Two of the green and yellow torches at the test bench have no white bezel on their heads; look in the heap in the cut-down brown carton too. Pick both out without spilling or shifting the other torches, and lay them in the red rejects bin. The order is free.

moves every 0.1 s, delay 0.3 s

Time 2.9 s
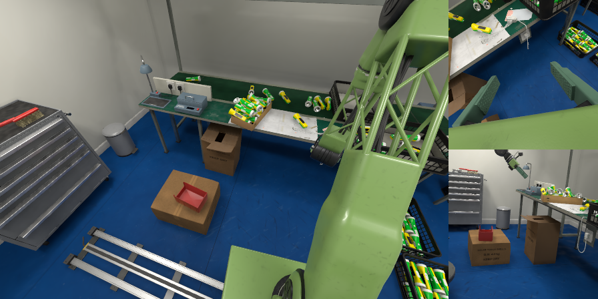C546 R631658399549566557575501434104e596501359

B496469510
B497479507
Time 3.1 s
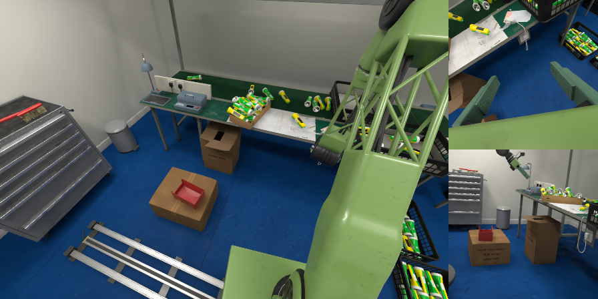C546 R631659399548566557575501434104e596501358

B498489504
hold
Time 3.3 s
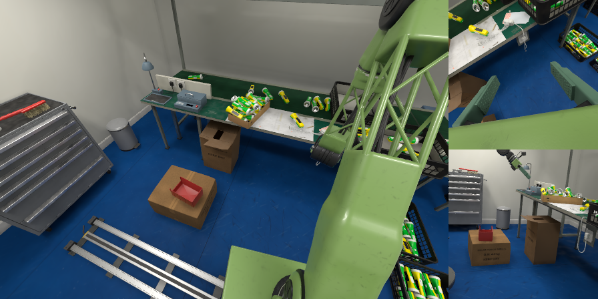C546 R631658398548566557575501434104e597501358

hold
hold
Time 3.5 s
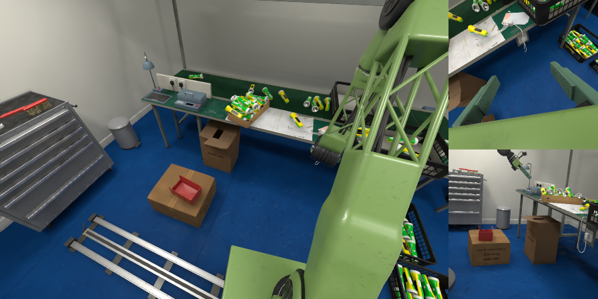C546 R631658399548566557575501434104e598501358

hold
hold
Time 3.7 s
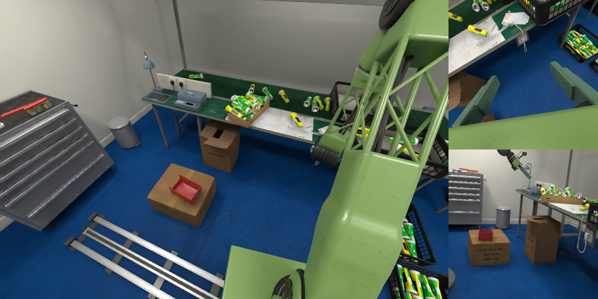C546 R631658399548566557575501434104e598501358

R500503500
R500510500e500510501
R500518500e500518500
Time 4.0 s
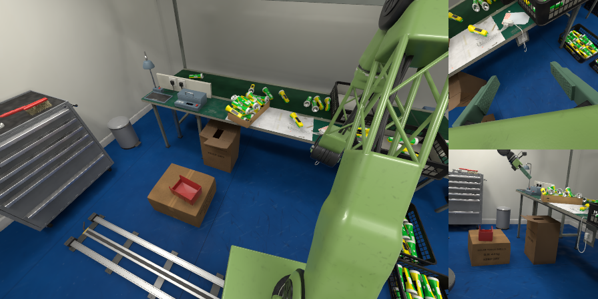C546 R631658399549566557575501434104e598501358

R500522500e500522500
R500522500e500522501
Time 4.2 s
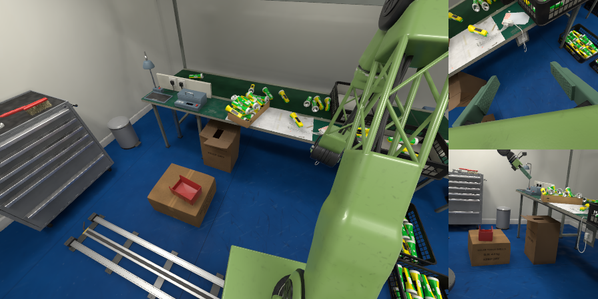C546 R631659399549566557575501434104e599501358

R500519500e499519498
R500511500e498511496
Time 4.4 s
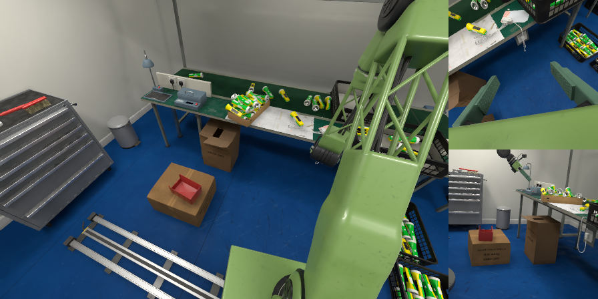C546 R631659398548566557575501434104e599502358

R500503500
hold
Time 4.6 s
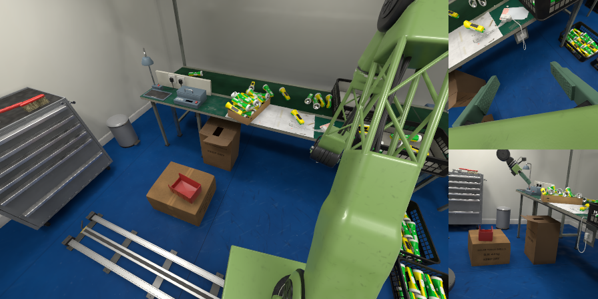C546 R631660398549566557575501434104e599502359

hold
hold
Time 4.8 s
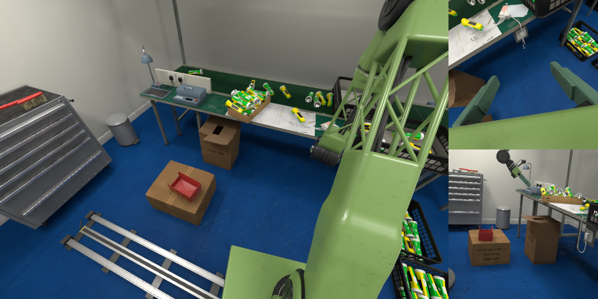C546 R631658398549566557575501434104e598501358

hold
R502501511499499500500
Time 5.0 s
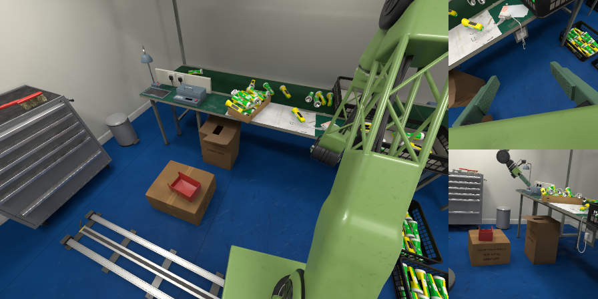C546 R631658399549566557575501434104e598501358

R504502524497497499495
R505503535496496498500
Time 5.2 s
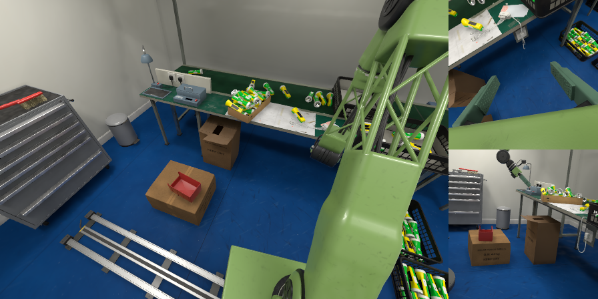C546 R631658399549566557575501434104e598501358

R507503543495496498492
R508503548495495499500
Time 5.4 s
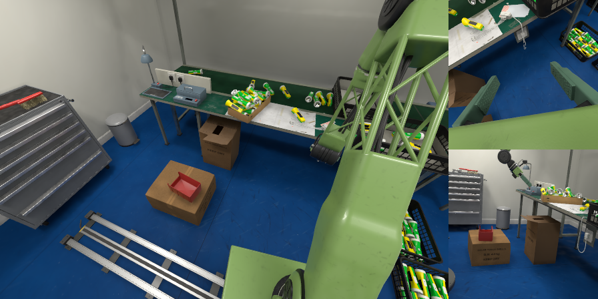C546 R632659402548567557576500435104e598501358

R508503550495494500496
R507502550495494500500
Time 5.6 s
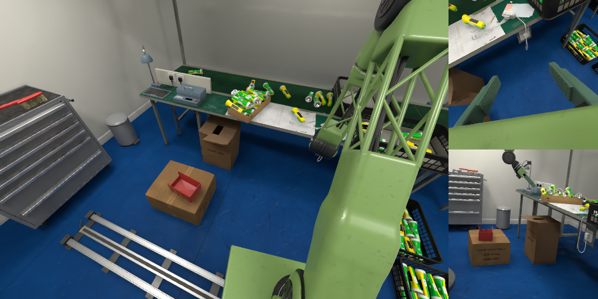C546 R633659411547568556578497438097e597502359

R507502550495494500497
R507503550496493501500
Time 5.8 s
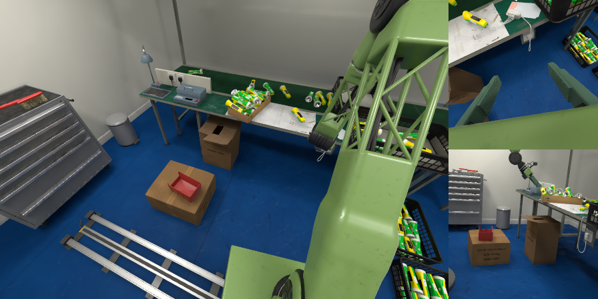C546 R635660421545570555581494441093e597503361

R507504551496493501496
R507503551496493501500
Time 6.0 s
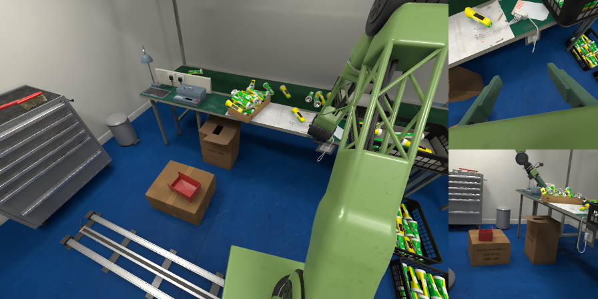C546 R637661433543572554583491445089e596505363

R506503551497492502497
R507503550497492502500
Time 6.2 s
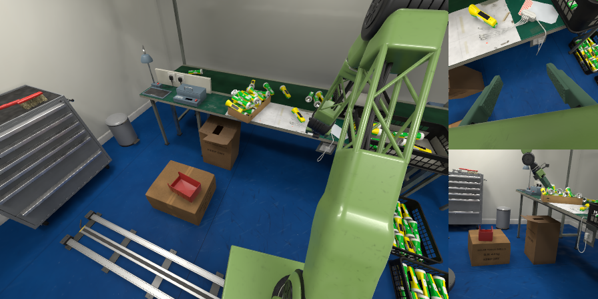C546 R638662444540575554586490450086e597508366

R507503550497492502496
R506502551498491503500
